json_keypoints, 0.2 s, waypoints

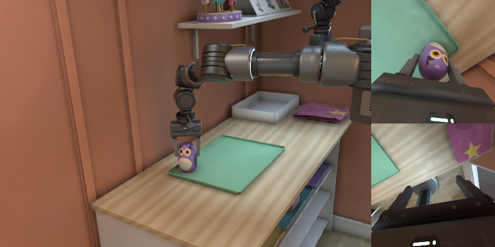R 472 -276 323, 0 0 -100, 0 -100 0, 110. L 630 365 75, 1 0 -100, 70 71 1, 69. Camera -300 1193 633, 70 -63 -34, -68 -73 -5
{"right": {"points": [472.1, -275.6, 442.7, 472.1, -210.5, 322.7, 472.2, -340.5, 322.6]}, "left": {"points": [629.1, 364.8, 194.6, 661.2, 396.6, 74.8, 598.4, 333.4, 74.3]}}

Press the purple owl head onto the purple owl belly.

{"right": {"points": [473.9, -274.8, 442.9, 473.8, -209.7, 322.9, 473.8, -339.7, 322.8]}, "left": {"points": [629.6, 365.8, 199.9, 656.3, 392.7, 79.8, 602.3, 338.5, 80.0]}}
